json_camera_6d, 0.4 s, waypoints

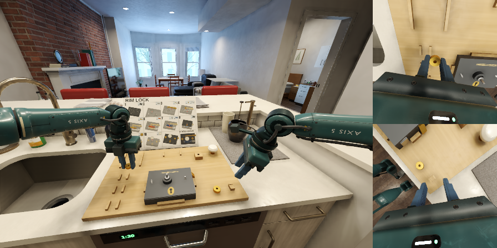R 182 157 463, -28 78 57, 30 -49 82, 41. L -225 160 519, 0 91 42, 100 2 -4, 25. Base. Camera 1359, 0 -91 -41
{"right": {"position": [0.182, 0.157, 0.463], "rotation": [-0.911, -0.400, 0.099, 0.303, -0.488, 0.818], "gripper": 0.041}, "left": {"position": [-0.225, 0.160, 0.519], "rotation": [0.040, -0.415, 0.909, 0.999, 0.018, -0.036], "gripper": 0.025}, "base": [0.000, 0.000, 0.000]}

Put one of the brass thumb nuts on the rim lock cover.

{"right": {"position": [0.182, 0.157, 0.463], "rotation": [-0.911, -0.400, 0.099, 0.303, -0.488, 0.818], "gripper": 0.041}, "left": {"position": [-0.146, 0.158, 0.464], "rotation": [-0.091, -0.413, 0.906, 0.996, -0.040, 0.082], "gripper": 0.000}, "base": [0.000, 0.000, 0.000]}
